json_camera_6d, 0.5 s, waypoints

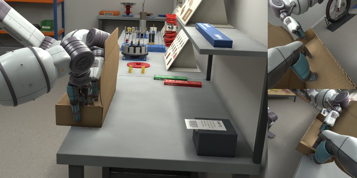R -188 86 1205, -4 97 25, 7 -24 97, 3, tips 22 44 153, 23 77 155, 9 56 78. L -159 45 1409, 5 96 28, 4 -28 96, 43, tips 20 -15 152, 21 -103 154, 8 -54 90. Base. Camera 1221, 4 -96 -29
{"right": {"position": [-0.188, 0.086, 1.205], "rotation": [-0.997, -0.055, 0.060, 0.072, -0.245, 0.967], "gripper": 0.003, "thumb": [0.022, 0.044, 0.153], "index": [0.023, 0.077, 0.155], "middle": [0.009, 0.056, 0.078]}, "left": {"position": [-0.159, 0.045, 1.409], "rotation": [-0.998, 0.034, 0.055, 0.044, -0.280, 0.959], "gripper": 0.043, "thumb": [0.020, -0.015, 0.152], "index": [0.021, -0.103, 0.154], "middle": [0.008, -0.054, 0.090]}, "base": [0.000, 0.000, 0.000]}

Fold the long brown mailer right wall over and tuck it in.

{"right": {"position": [-0.186, 0.080, 1.198], "rotation": [-0.997, -0.056, 0.058, 0.071, -0.268, 0.961], "gripper": 0.000, "thumb": [0.026, 0.082, 0.136], "index": [0.030, 0.041, 0.140], "middle": [0.009, 0.056, 0.079]}, "left": {"position": [-0.159, 0.058, 1.414], "rotation": [-0.998, 0.027, 0.054, 0.044, -0.271, 0.962], "gripper": 0.042, "thumb": [0.022, -0.015, 0.153], "index": [0.021, -0.101, 0.155], "middle": [0.008, -0.054, 0.091]}, "base": [0.000, 0.000, 0.000]}
